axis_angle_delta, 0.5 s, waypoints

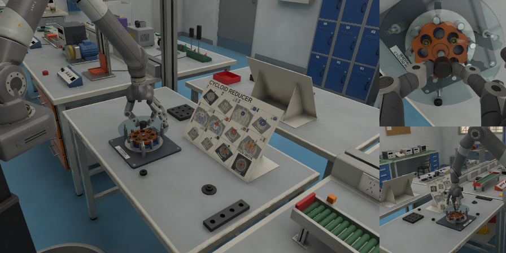R 510 -151 127, 3 -3 -100, 58 -81 4, 23, tips 0 -25 176, 30 94 176, 0 22 178, -30 96 176. Base. Camera -371 -853 722, 77 41 -48, 48 -88 2

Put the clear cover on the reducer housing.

position: 0.0 0.0 -1.0; gripper: 0.8; thumb: 0.0 1.9 -0.7; index: 0.0 0.0 0.0; middle: 0.0 -2.8 -1.2; ring: 0.0 0.0 0.0
base: 0.0 0.0 0.0
